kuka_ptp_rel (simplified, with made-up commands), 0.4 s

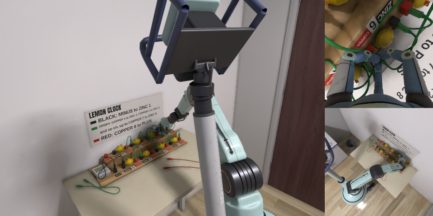R joints 26 36 85 76 40 -104, 660 -173 97, 69 31 -66, 62 23 75, 4, tips 0 -6 127, 11 3 134, -12 5 133. Torso joints 195. Base. Camera -300 563 697, 72 -60 -34, -65 -76 -4

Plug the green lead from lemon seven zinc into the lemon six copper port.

PTP_REL {A1 -0.16, A2 2.04, A3 -0.20, A4 1.91, A5 -0.46, A6 -2.36}
GRIP(0.0)
SET_thumb({thumb_x 0.0, thumb_y 3.7, thumb_z -2.7})
SET_index({index_x -5.0, index_y -2.9, index_z -5.6})
SET_middle({middle_x 6.1, middle_y -2.7, middle_z -6.4})
